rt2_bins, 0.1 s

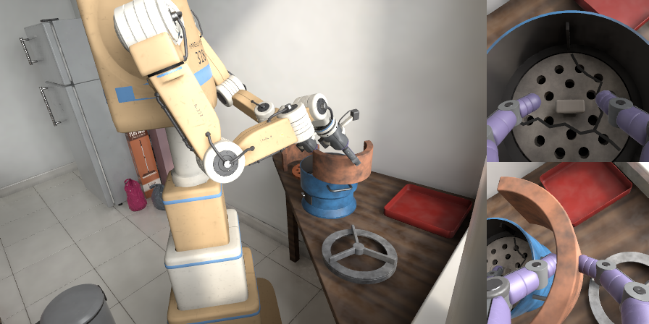R 491 -124 269, 58 24 -78, 11 -97 -21, 11, tips 0 -14 145, 0 14 146. L 475 56 169, 61 1 -80, 0 -100 -1, 50, tips 0 34 146, 0 -33 146. Base. Camera 150 -916 682, 3 90 -43, 99 -8 -11

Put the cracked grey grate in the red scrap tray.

0 128 128 128 128 128 128 255 128 128 128 128 128 128 128 128 118 128 128 128 153 128 128 128 128 128 128 128 128 128
